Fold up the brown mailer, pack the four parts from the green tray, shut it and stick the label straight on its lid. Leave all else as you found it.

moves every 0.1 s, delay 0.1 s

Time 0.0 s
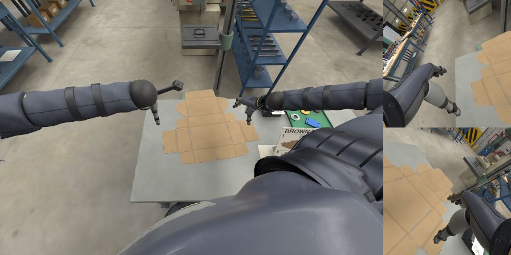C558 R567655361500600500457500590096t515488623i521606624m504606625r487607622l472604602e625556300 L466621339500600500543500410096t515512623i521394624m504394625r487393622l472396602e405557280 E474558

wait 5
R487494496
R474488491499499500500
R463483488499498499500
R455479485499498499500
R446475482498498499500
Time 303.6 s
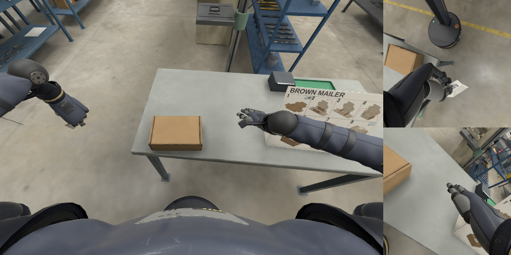C558 R565643329500600493500507600030t556604575i527643597m505654602r482645598l460623585e633581264 L390624330452581534434441546000t516460624i524449625m507449623r490457556l478459551e370570257 E500559

L501499499
hold
hold
R498502499501492501500 L514502501501504500500 B500500500
R496504497502483502500 L529503501502509501500
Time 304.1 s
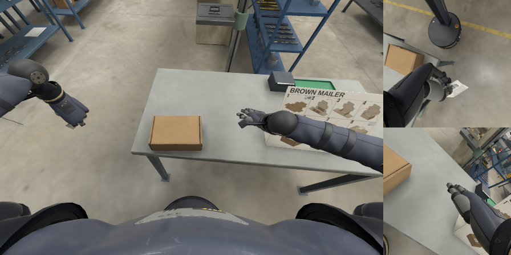C558 R565643329500600493500507600030t556604575i527643597m505654602r482645598l460623585e633581264 L390623330452581534434441546000t516460624i524449625m507449623r490457556l478459551e369570257 E500559

R495506496504477502500 L542503500503512502500
R494507495505472503500 L550503501504514502500
R493509494505467504500 L554504502504516502500
R491509494505464504500 L554505502503516502500
R492508496505467504500 L549505502503514501500
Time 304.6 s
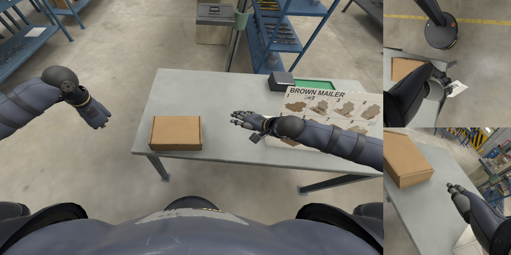C558 R561647327497600500448498586030t556604575i527643597m505654602r482645598l460623585e636575260 L416625332460576551450436558000t516460624i524449625m507449623r490457556l478459551e376580267 E500559

R493507497504472504500e501488508 L544504502503513501500
R494506496504474503500 L544503502503513502500t502491497m499506497
R495506497504475503500 L549504501504514502500
R495506497503478503500 L553505501504516502500
R496504498503482503500 L555505502504517502500
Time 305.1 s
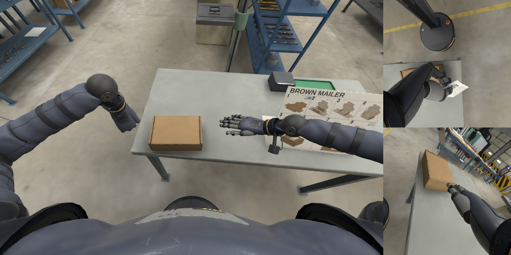C558 R557651325489599504413489548030t556604575i527643597m505654602r482645598l460623585e636572264 L443628333473572565468430564000t516460624i524449625m507449624r490457556l478459551e389590281 E500559

R497502499502488502500 L555505503504516502500
R498501499501494501500 L555505503504516502500
L552507502503516502500
L547508501502514501500
L539509501501512500500
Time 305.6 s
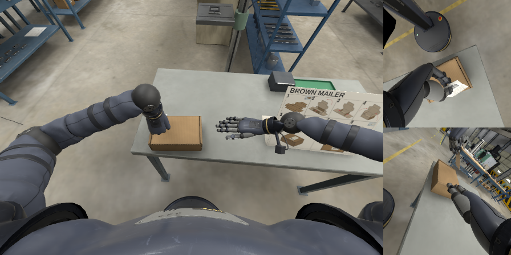C558 R555652324486599505407485534030t556604575i527643597m505654602r482645598l460623585e635574265 L473631335492566574492425566000t516460624i524449625m507449624r490457556l478459551e408596294 E500559

L529508502501509500500
L519506501500506500500
L509503500500503500500
hold
hold
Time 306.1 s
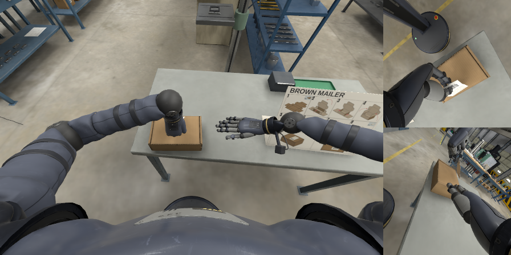C558 R555652324486599505407485534030t556604575i527643597m505654602r482645598l460623585e635574265 L485634336500566576500424566000t516460624i524449625m507449624r490457556l478459551e415598297 E500559

hold
hold
L500502502500501502500
L500504504500501504500
L500505505500501504500
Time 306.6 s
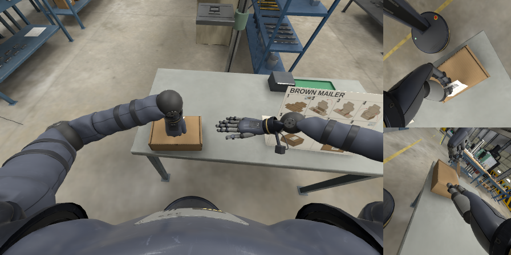C558 R555652324486599505407485534030t556604575i527643597m505654602r482645598l460623585e635574265 L485635336500565576502424565000t516460624i524449625m507449624r490457556l478459551e416598298 E500559

L500505504500501504500
L499503502
hold
hold
L500500500
